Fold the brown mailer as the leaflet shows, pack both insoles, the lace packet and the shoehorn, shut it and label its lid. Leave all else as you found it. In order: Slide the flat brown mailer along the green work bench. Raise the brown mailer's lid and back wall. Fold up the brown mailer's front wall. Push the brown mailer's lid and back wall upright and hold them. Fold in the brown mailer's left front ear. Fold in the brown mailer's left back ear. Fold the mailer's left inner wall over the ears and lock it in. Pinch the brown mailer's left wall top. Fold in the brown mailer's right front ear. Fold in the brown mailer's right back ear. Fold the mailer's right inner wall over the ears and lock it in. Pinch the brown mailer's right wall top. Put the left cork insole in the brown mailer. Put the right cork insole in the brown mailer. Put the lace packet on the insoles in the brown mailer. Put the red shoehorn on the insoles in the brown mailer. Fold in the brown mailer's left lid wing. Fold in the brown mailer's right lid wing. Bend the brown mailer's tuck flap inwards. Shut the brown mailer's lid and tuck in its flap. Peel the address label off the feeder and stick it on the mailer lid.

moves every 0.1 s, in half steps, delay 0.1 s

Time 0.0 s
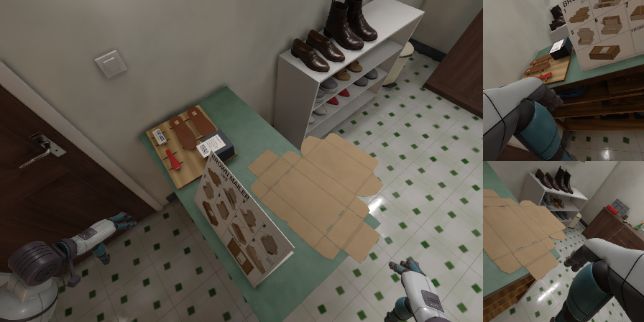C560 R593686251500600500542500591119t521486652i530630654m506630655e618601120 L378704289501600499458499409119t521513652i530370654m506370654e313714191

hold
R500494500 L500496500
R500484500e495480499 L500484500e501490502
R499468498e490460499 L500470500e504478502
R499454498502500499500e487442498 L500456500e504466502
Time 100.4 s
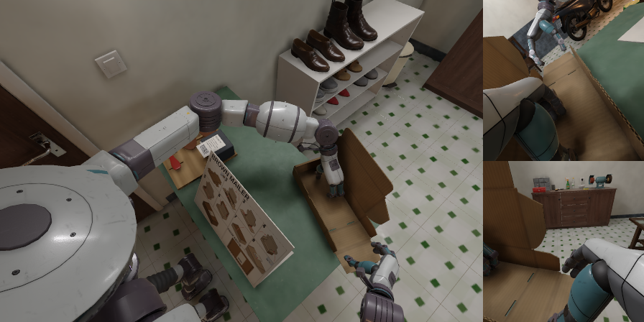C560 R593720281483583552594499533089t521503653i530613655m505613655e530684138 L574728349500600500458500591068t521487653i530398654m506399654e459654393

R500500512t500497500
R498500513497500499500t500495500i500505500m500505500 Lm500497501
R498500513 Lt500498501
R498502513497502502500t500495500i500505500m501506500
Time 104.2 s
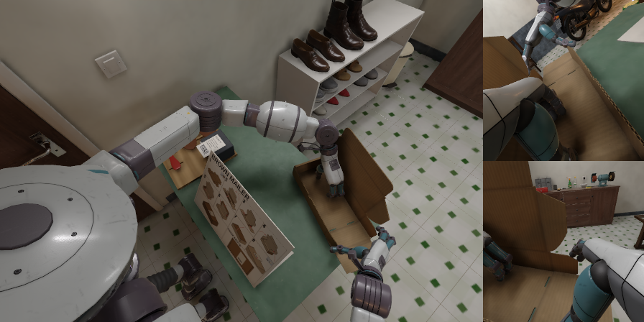C560 R590721293481582555594500533119t521465637i530652637m506654637e531695148 L574728349500600500458500591069t521487653i530398654m506398654e459654393

Rt500501501
Rt500501501
Lt500496501
Ri500499501 Lm500502501
hold
Rt500501501
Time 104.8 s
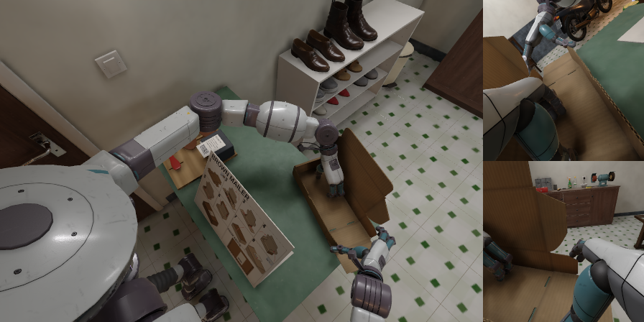C560 R590721293481582555594500533119t521466638i530652637m506653638e531695148 L574728349500600500458500591069t521487653i530398654m506397654e459654393

R505506504 L499534503
Lt499495500
Rm500499501
Rt500500501
hold
Ri500499500
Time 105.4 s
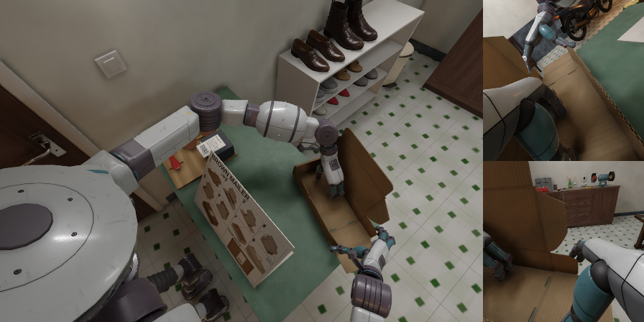C560 R590721293481582555594500533119t521466639i530651638m506652638e531695149 L574728349500600500458500591069t521487653i530398654m506397654e459654393

Rt500501501
hold
hold
Lm501502500
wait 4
Lm500502501
hold
hold
Lt499495500
Lm499501501
hold
hold
Li500497501
hold
hold
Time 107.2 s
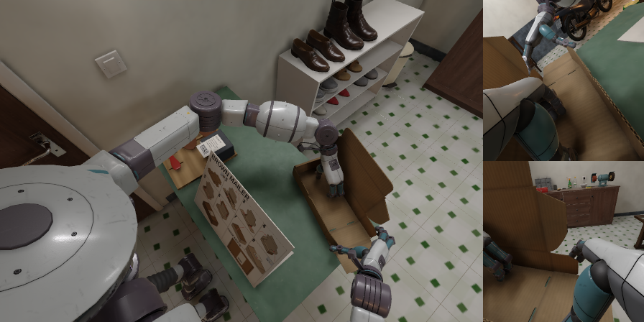C560 R590721293481582555594500533119t522467640i530650638m506652639e531695149 L574728349500600500458500591068t521486653i530397655m506398655e459654393

Li500497500
Lm500501500
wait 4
Lm499501500
Li500498500
Lt500495500
hold
hold
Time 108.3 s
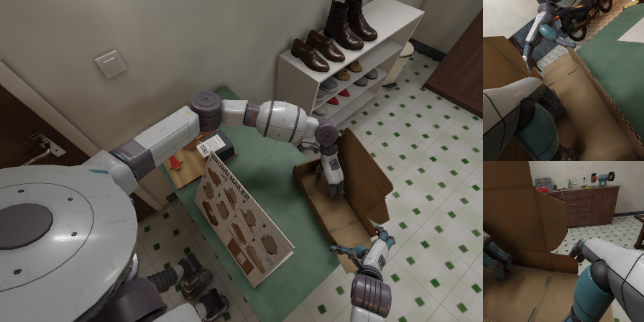C560 R590721293481582555594500533119t522467640i530650638m506652639e531695149 L574728349500600500458500591068t521486653i530397655m506398654e459654393

hold
hold
R504504502 Lm501500500
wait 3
Li500499500
hold
hold
Lm499500501
hold
hold
Li500500501
Lm500499501
hold
hold
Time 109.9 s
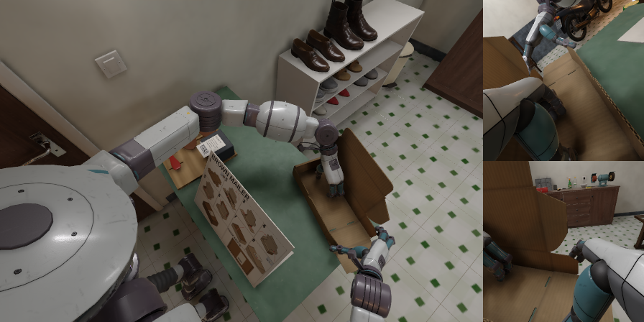C560 R590721293481582555594500533119t522467640i530650638m506652639e531695149 L574728349500600500458500591068t521486653i530397655m506398655e459654393

hold
Lt500496500
L499534503501500502500
Lm499498500
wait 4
Li500500499
Lm500499500
hold
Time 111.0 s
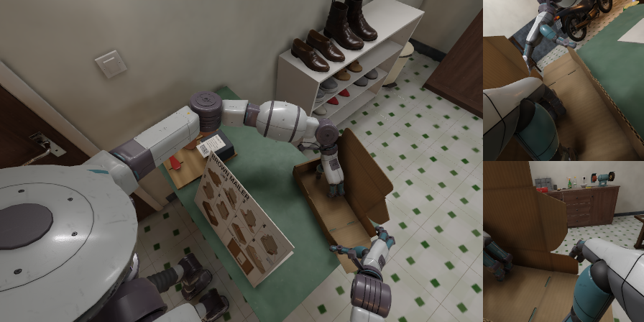C560 R590721293481582555594500533119t522467640i530650638m506652639e531695149 L574728349500600500458500591069t521486653i530397654m505397654e459654393

Li500501500
Lm501499501
hold
Li500502501
hold
Lm500500501
Lt499496501i499502501m500500502
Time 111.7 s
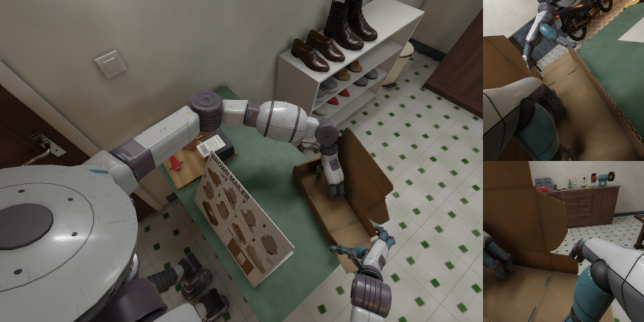C560 R590721293481582555594500533119t522467640i530650638m506652639e531695149 L574728349500600500458500591069t522486653i530397654m506397654e459654393

L498534501
hold
Lt499496500
Lm501498501
hold
Lt499495499m501498500
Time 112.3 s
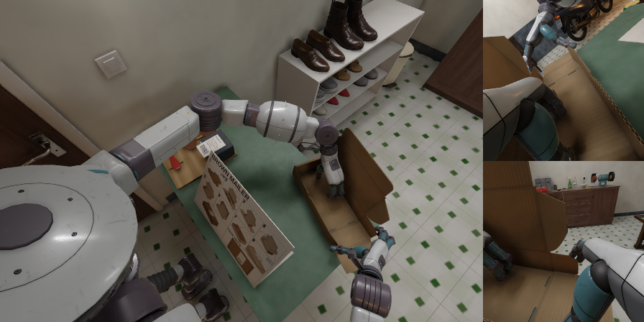C560 R590721293481582555594500533119t522467640i530650638m506652639e531695149 L574728349500600500458500591068t521487654i530398655m506398655e459654393

hold
Li499500499m501498500
Lm500498500
hold
hold
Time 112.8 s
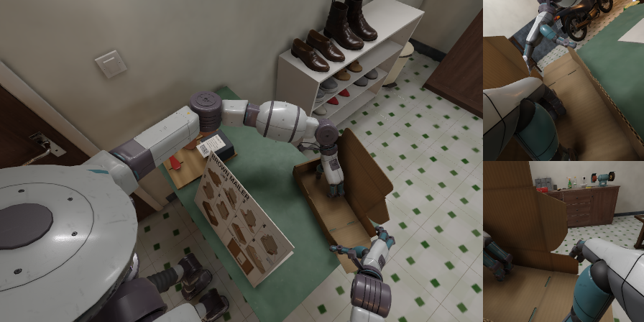C560 R590721293481582555594500533119t522467640i530650638m506652639e531695149 L574728349500600500458500591069t521487653i530398654m506397654e459654393

Lt500495500
Lm500498501
hold
Li500501501
hold
Lm500499502
Lt500495501
hold
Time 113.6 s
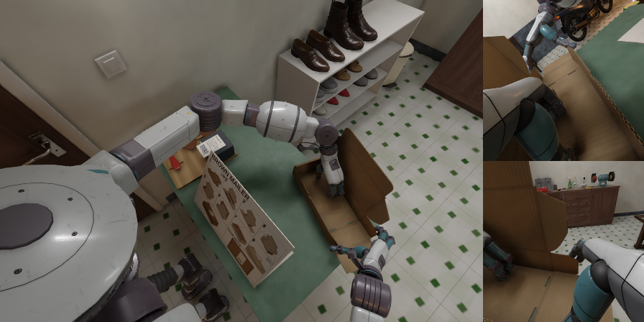C560 R590721293481582555594500533119t522467640i530650638m506652639e531695149 L574728349500600500458500591069t521487653i530398655m506398655e459654393

R505504504 L499534503
Lt500494500
hold
Lm499498501
hold
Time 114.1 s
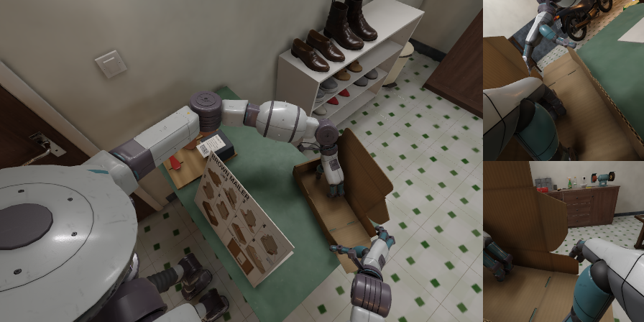C560 R590721293481582555594500533119t521467640i530650638m506652639e531695149 L574728349500600500458500591068t521486654i530398655m506398655e459654393

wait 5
Lm499498500
Lt500494499
hold
hold
hold
Li501501500
hold
Lm500499501
hold
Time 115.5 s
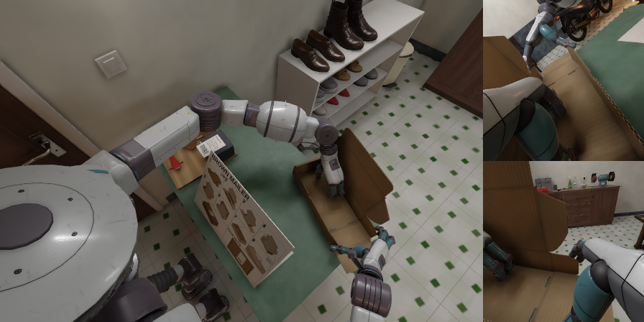C560 R590721293481582555594500533119t521467640i530650638m506652639e531695149 L574728349500600500458500591069t521487653i530397654m506397654e459654393

Lt500494501i500502500
hold
Lm500500501
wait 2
Lm500499501
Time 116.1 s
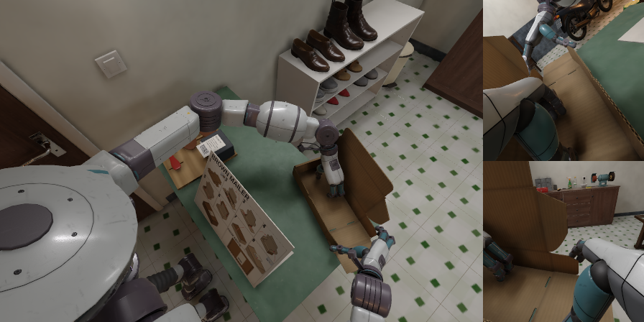C560 R590721293481582555594500533119t521467640i530650638m506652639e531695149 L574728349500600500458500591069t521487654i530398654m506397654e459654393

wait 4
Lt500494499
hold
hold
Li500501501
hold
hold
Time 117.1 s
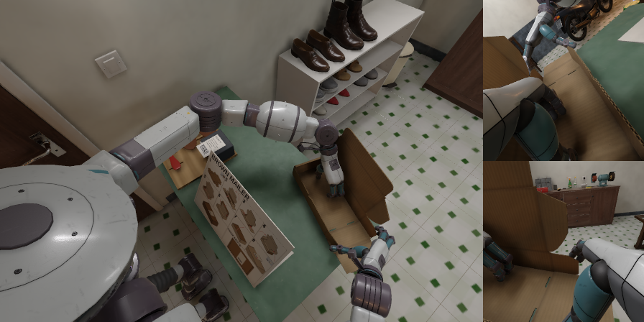C560 R590721293481582555594500533119t521467640i530650638m506652639e531695149 L574728349500600500458500591069t521487653i530398654m506397654e459654393

Lt500493500
hold
Lm500500501
Lt500493501
hold
Li499501500
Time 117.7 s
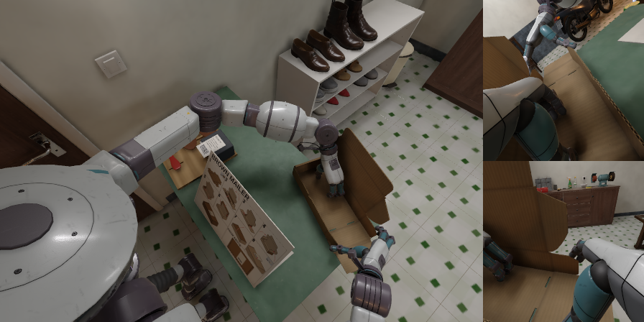C560 R590721293481582555594500533119t521467640i530650638m506652639e531695149 L574728349500600499458501591068t521486653i530398655m506397655e459654393

hold
Li499501499
hold
hold
hold
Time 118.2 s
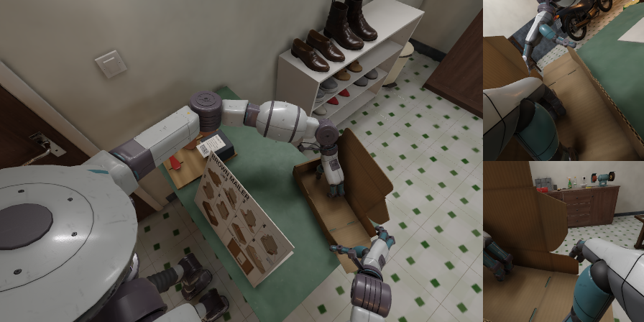C560 R590721293481582555594500533119t521467640i530650638m506652639e531695149 L574728349500600500458500591068t522486654i529398654m506397654e459654393

hold
Lt500493499i501500500
hold
Li501500501m500500501
R502504503
hold
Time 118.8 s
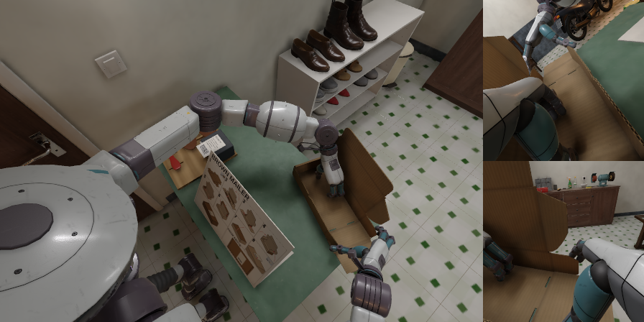C560 R590721293481582555594500533119t521467640i530650638m506652639e531695149 L574728349501600500458500591068t522487653i530398654m506397654e459654393

hold
hold
Lt499494500
hold
Li500499500m499501500
hold
hold
Li501499500
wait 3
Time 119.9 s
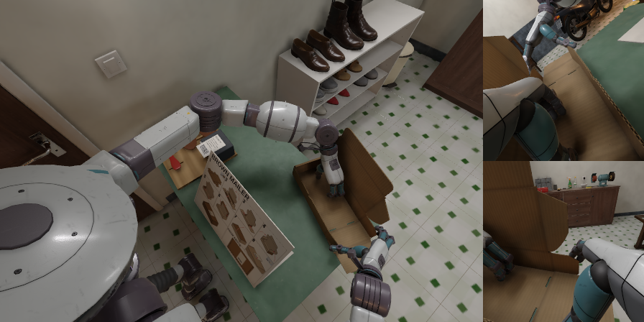C560 R589721293481582555594500533119t521467640i530650638m506652639e531695149 L574728349500600500458500591068t521486653i529398654m506397654e459654393

Lt499493501i501499501
hold
Lm500501501
Lt499494500
hold
Li501498500
hold
Lt499495499
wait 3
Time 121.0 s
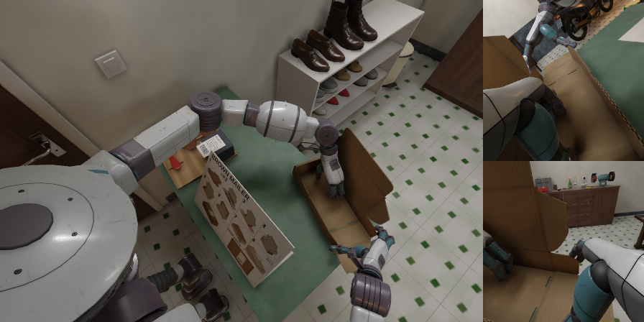C560 R589721293481582555594500533119t521467640i530650638m506652639e531695149 L574728349500600500458500591068t522486653i530398655m506398655e459654393

hold
hold
hold
hold
hold
Lt498494500
hold
Li501497500
hold
hold
hold
hold
hold
Lt498495500
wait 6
Li500497500
hold
Li500497501
Lt497495500
hold
R505506504
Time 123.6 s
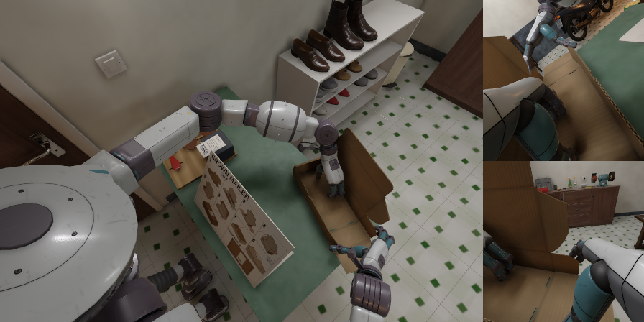C560 R589721293481582555594500533119t521467640i530650638m506652639e531695149 L574728349500600500458500591068t521486653i530398655m506397655e459654393

Re503496501 Lm501501500
hold
R504504502 Lt498495500i500497500
hold
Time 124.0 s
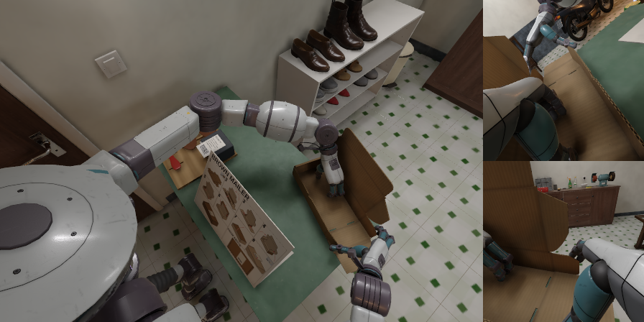C560 R589721294481582555594500533119t521467640i530650638m506652639e532694149 L574728349500600500458500591068t521486653i530398655m506398655e459654393

Lm500501500
hold
Lt498496500
hold
hold
Li500497500
hold
hold
Lt499496500
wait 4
Lm499500500
hold
Li501497500
Lt499497501m500500501
Li501498500
hold
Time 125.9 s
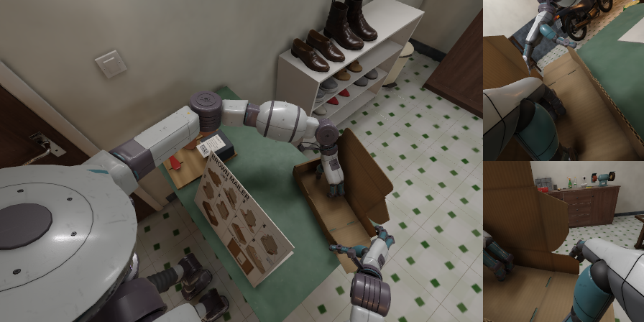C560 R589721294481582555594500533119t521467640i530650638m506652639e532695149 L574728349500600500458500591068t521486653i530397654m506398654e459654393

Lt499497500
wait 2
Lt500497500
Lm500499501
Li501497501
hold
Lt500497499
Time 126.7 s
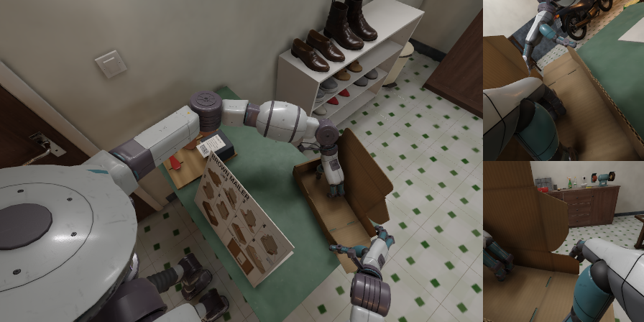C560 R589721294481582555594500533119t521467640i530650638m506652639e532695149 L574728349500600501458500591068t522486654i530398654m506398654e459653393

Lm500499501
Lt499498500
Li500498500
hold
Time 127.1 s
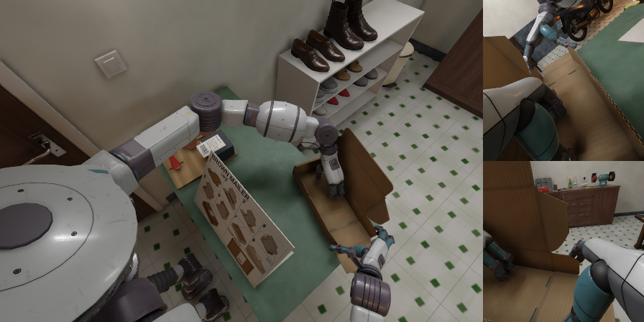C560 R589721294481582555594500533119t521467640i530650638m506652639e532695149 L574728349500600499458501591068t522486653i530398655m506398655e459654393

Lm499498500
hold
hold
Lm500498501
hold
Lt500498500
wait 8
R501506506 Lm500497501
R502506511
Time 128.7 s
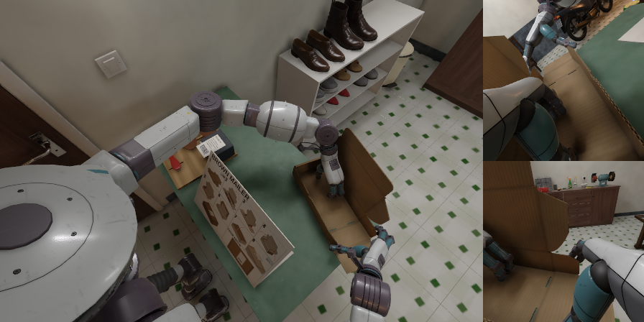C560 R589721294481582555594500533119t521467640i530650638m506652639e532695149 L574728349500600500458500591068t522486653i530398655m506398654e459654393

R500506516
R500508519 Lt500499500
R498510520
R498510520
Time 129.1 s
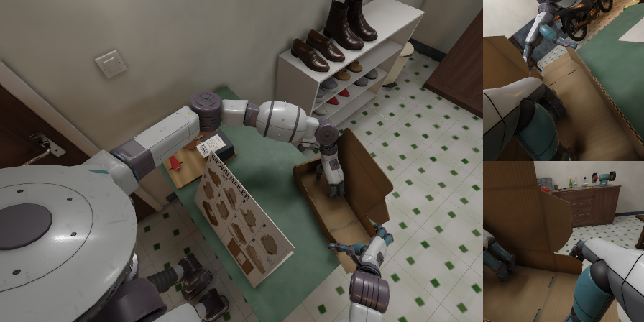C560 R589721296481582555594500534119t521467640i530650638m506652639e532696151 L574728349500600500458500591068t522486653i530398655m506398654e459654393

R498508520
R496506521
R496506524
R496506528
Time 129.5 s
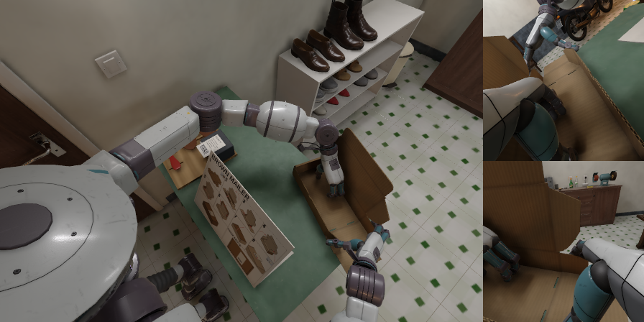C560 R587722299481582555594500533119t521467640i530650638m506652639e532699154 L574728349500600500458500591068t522486653i530398655m506398654e459654393

R493506535 Li500498501
R491506543
R489504544
R486504543497498499500 Lt499497501m500497501
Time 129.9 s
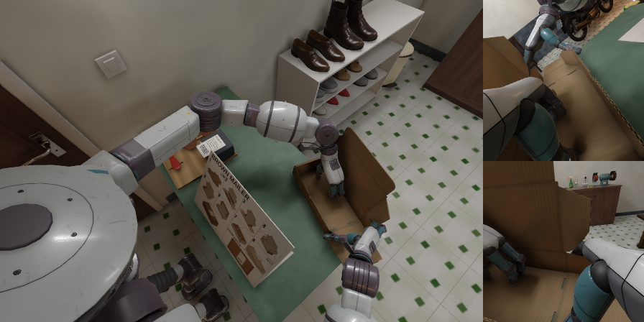C560 R586722304481581555595500532119t521467640i527651637m506652639e532703159 L574728349500600500458501591069t522488653i529399655m506398655e459654393

R487504540i504498502 Li501495500
R488504538i503498502
R489504537 Lt500493500i501492500
R488506538 Lt501495500i501496500m500499500
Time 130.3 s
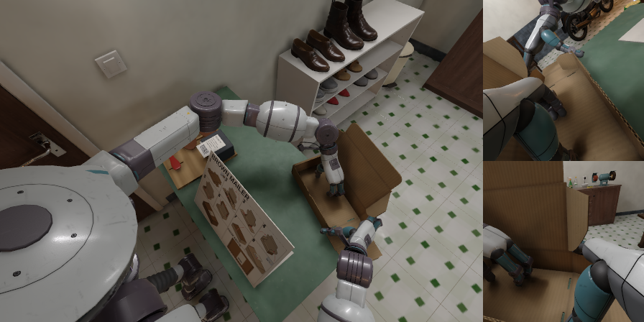C560 R584722310482581556595500531119t517466639i526654636m506652639e532707165 L574728350500600500458500591071t521492654i529402655m506398655e459654393

R488506535 Lt501490500i500501500m500502500
R492506530 Lt502485500i500504500m500503500
R496506524 Lm500502500
R499506510 Lt502487500i500497501m500499500
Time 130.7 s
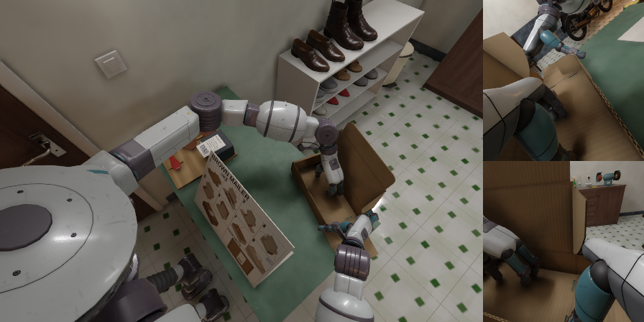C560 R582722314480581555594500534119t513464638i529652637m506652639e533708169 L574728350500600500458500591067t520492653i530407654m506402654e459654393

R511504475e503484475 Lt502491500i500494501
R526502438i501498501e500462437 Lt502493500i500492501m500497501
R541500405e495444410 L499534498499500503500t502495500m500497501
R547500392500500500500i500499501m500499500e489432399 L499534498498500504500i500492501
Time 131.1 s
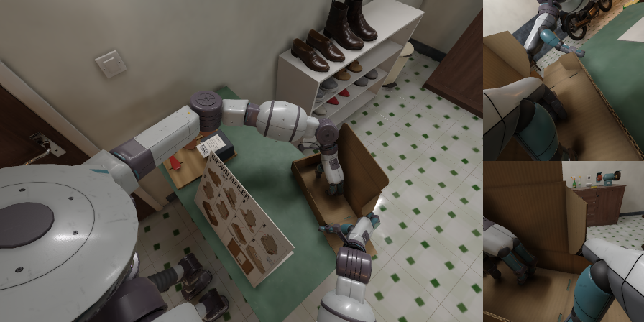C560 R584722310481581555594500534119t520467640i529651638m506652639e533705164 L574728350500600501458499591062t520487653i529408654m506401654e459653393

R553506389504498500500t500502501i500499501e487422396 L502534499496500509500t501497500m500497501
R557508393507498500500t500497499i500502499m500500501 L502532499495500515500t501498500i500492501
R561512396507496500500t500501501i500499502m500497504 L502532499492500519500
R562514398509496499500t500505503i500495505m500494507 L502532499493500520500i500493501
